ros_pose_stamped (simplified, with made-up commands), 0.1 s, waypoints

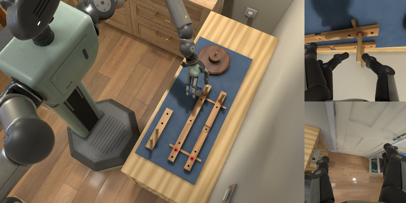R 446 -490 455, 74 -11 -67, 17 -92 34, 126, tips 0 -75 145, 23 74 147, 0 74 147, -23 74 147. L 522 382 132, 58 -18 -80, 26 97 -3, 30, tips 0 25 145, 23 -90 139, 0 -23 147, -23 -88 140. Base. Camera 614 -245 1417, -19 30 -93, 86 51 -1
right_pose: {position: {x: 0.4457, y: -0.4900, z: 0.4550}, orientation: {x: 0.900, y: 0.151, z: 0.390, w: 0.125}}
right_gripper: {position: 0.1261}
right_thumb: {thumb_x: 0.0000, thumb_y: -0.0753, thumb_z: 0.1451}
right_index: {index_x: 0.0230, index_y: 0.0736, index_z: 0.1467}
right_middle: {middle_x: 0.0000, middle_y: 0.0736, middle_z: 0.1467}
right_ring: {ring_x: -0.0230, ring_y: 0.0736, ring_z: 0.1467}
left_pose: {position: {x: 0.5223, y: 0.3819, z: 0.1320}, orientation: {x: 0.119, y: 0.941, z: -0.055, w: 0.313}}
left_gripper: {position: 0.0305}
left_thumb: {thumb_x: 0.0000, thumb_y: 0.0252, thumb_z: 0.1448}
left_index: {index_x: 0.0230, index_y: -0.0900, index_z: 0.1386}
left_middle: {middle_x: 0.0000, middle_y: -0.0230, middle_z: 0.1466}
left_ring: {ring_x: -0.0230, ring_y: -0.0880, ring_z: 0.1396}
base: {forward: 0.0000, left: 0.0000, turn_left: 0.000}

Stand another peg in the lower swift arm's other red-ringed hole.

right_pose: {position: {x: 0.4452, y: -0.4902, z: 0.4550}, orientation: {x: 0.900, y: 0.151, z: 0.390, w: 0.125}}
left_pose: {position: {x: 0.5013, y: 0.3460, z: 0.1424}, orientation: {x: 0.171, y: 0.931, z: -0.073, w: 0.315}}
left_gripper: {position: 0.0501}
left_thumb: {thumb_x: 0.0000, thumb_y: 0.0353, thumb_z: 0.1448}
left_index: {index_x: 0.0230, index_y: -0.1003, index_z: 0.1313}
left_middle: {middle_x: 0.0000, middle_y: -0.0330, middle_z: 0.1466}
left_ring: {ring_x: -0.0230, ring_y: -0.0995, ring_z: 0.1317}
base: {forward: -0.0002, left: 0.0000, turn_left: 0.000}
